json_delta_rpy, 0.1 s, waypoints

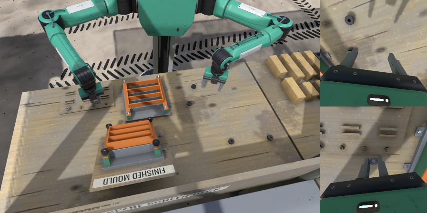R 593 -384 65, 0 0 -100, -39 92 0, 21. L 528 238 115, 0 0 -100, 29 96 0, 81. Base. Camera 1188 -58 953, -54 2 -84, 1 100 1

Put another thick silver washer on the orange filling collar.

{"right": {"position": {"x": 32.7, "y": 84.4, "z": 28.8}, "rotation": {"roll": 0.0, "pitch": 0.2, "yaw": -26.9}, "grip": 0.00}, "left": {"position": {"x": 0.1, "y": 0.1, "z": 0.1}}}
